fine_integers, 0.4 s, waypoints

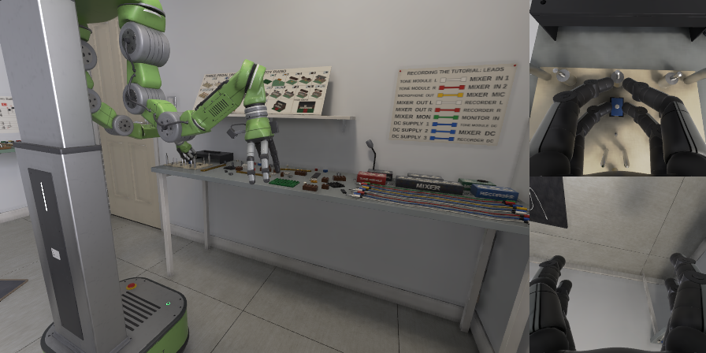R 64 -649 952, -1 -20 -98, 98 21 -5, 126, tips 18 -74 147, 18 74 147, -18 74 147, -18 -74 147. L 683 181 818, 62 1 -79, 0 -100 -1, 10, tips 18 13 146, 18 -13 147, -18 -14 147, -18 13 147. Base. Camera -530 -930 1107, 87 42 -24, 44 -90 2
6387,-64865,95188,18848,23445,-2482,12610,1844,-7385,14667,1842,7367,14672,-1842,7368,14672,-1842,-7367,14672,68318,18132,81774,-29614,67,-10268,974,1842,1270,14629,1842,-1304,14680,-1842,-1391,14722,-1842,1301,14678,0,0,0

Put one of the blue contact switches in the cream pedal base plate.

6370,-64865,95188,18858,23457,-2470,12610,1844,-7381,14669,1842,7362,14675,-1842,7362,14675,-1842,-7362,14674,68432,18250,81665,-29870,12,-9830,2521,1842,2070,14629,1842,-2104,14680,-1842,-1014,14164,-1842,1178,14288,-4,3,1
